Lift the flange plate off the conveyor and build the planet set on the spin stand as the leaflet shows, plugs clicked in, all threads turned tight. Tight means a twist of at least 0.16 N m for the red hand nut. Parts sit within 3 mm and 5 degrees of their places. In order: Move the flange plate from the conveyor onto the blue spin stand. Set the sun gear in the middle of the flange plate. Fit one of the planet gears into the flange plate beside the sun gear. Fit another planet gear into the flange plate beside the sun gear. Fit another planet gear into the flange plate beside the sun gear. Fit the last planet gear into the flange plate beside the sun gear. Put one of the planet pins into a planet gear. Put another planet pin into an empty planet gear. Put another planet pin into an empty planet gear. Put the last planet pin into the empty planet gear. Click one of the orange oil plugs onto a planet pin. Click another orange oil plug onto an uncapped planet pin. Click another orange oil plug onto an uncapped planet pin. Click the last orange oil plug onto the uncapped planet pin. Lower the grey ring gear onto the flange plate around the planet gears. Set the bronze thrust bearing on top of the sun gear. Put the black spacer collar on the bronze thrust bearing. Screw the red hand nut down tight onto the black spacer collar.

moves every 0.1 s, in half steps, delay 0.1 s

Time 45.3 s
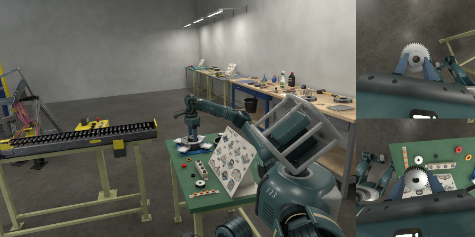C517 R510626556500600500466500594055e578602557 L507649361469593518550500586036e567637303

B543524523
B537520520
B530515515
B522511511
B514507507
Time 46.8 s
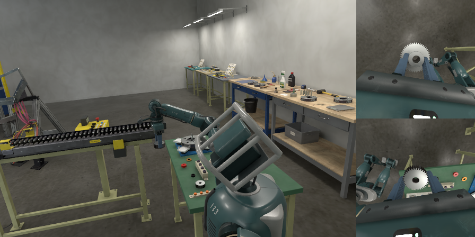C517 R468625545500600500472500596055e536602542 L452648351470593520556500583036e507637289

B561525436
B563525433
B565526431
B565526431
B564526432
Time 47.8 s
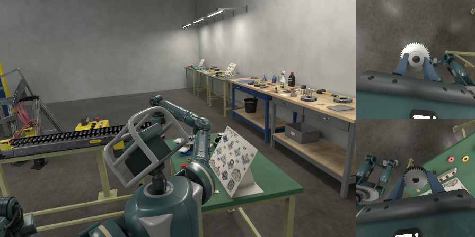C517 R468626573500600500521500598055e527602538 L361649410484593532589500546036e381637329

B540517457
B532515465
B525512473
B517508481
B509504490
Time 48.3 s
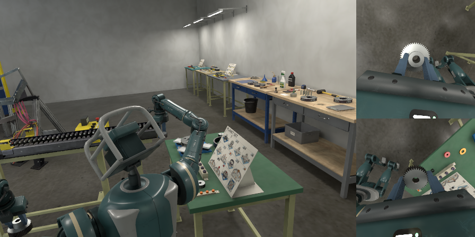C517 R471626582500600500536500593055e523602538 L341649436489593534595500532036e348637353

hold
hold
hold
hold
hold
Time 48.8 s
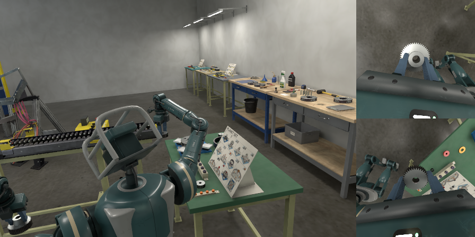C517 R472625582500600500537500593055e523602538 L339649439489593534595500530036e344637356

hold
hold
B502501498
B505502494
B510505488
B514507483
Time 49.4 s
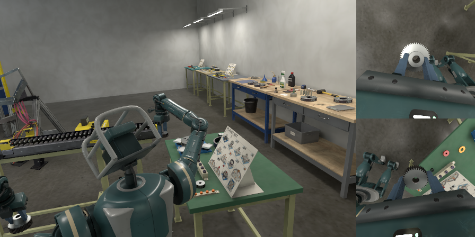C517 R472625583500600500539500592055e523602538 L338648441490593534596500529036e343637357

B518509479
B522510474
B527512469
B531514464
B534516460
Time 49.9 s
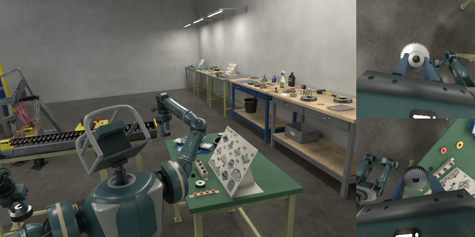C517 R476625587500600500547500588055e522602537 L328648459493593535598500520036e327637373

B538517456
B542518452
B545519448
B548521444
B551522441
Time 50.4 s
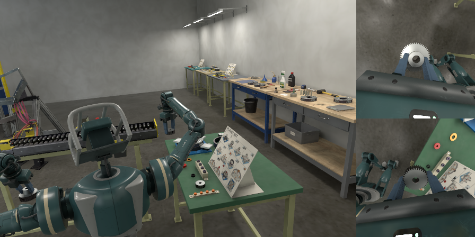C517 R483625594500600500562500578055e520602536 L315649494499593536600500502036e299637409

B555523437
B557524435
B560525431
B561526429
B563526427
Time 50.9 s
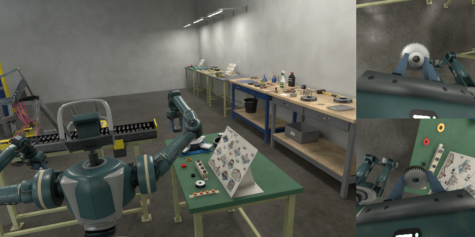C517 R496625602500600500581500558055e516602536 L307649552509593535597500475036e267637479

B565527425
B567527424
B568528422
B569528421
B569528420
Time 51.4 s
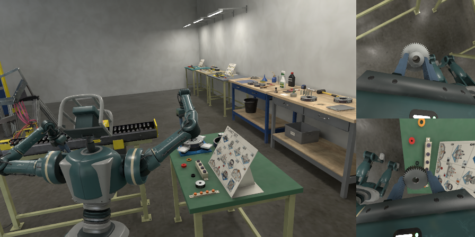C517 R510625605500600500594500535055e512602537 L315649606518593531587500450036e258637538

B569528421
B570528420
B569528421
B568528421
B568528422
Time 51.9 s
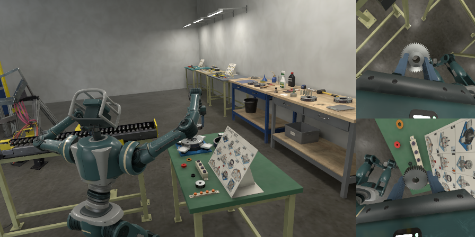C517 R527625605500600500600500506055e509602539 L341649664526593524568500427036e266637617

B567528423
B565527426
B564526427
B562526429
B560525430
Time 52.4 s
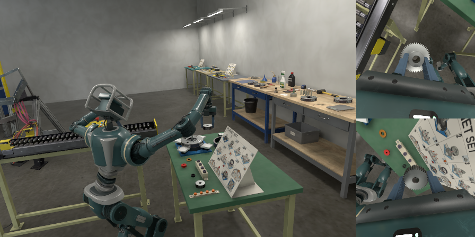C517 R542625600500600500597500477055e506602542 L380649709532593516545500410036e295637685

B557524434
B555523437
B552522440
B549521443
B545520447
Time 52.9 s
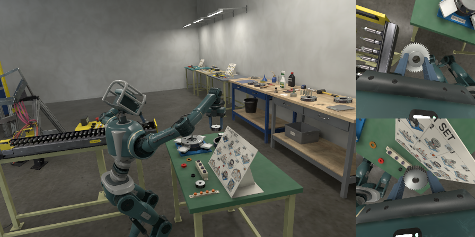C517 R554625593500600500589500454055e505602545 L423649738535593508522500402036e336637736

B542519451
B539517455
B535516459
B531514464
B527513469
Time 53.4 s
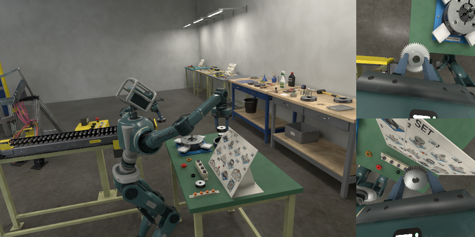C517 R561626586500600500580500440055e504602547 L457649751536593501504500400036e372637766

B523511473
B519509477
B515507482
B511505487
B506503493
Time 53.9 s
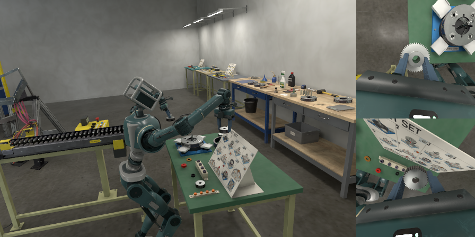C517 R564626582500600500574500433055e504602549 L475649756536593498496500400036e394637779

hold
hold
hold
hold
L501494496
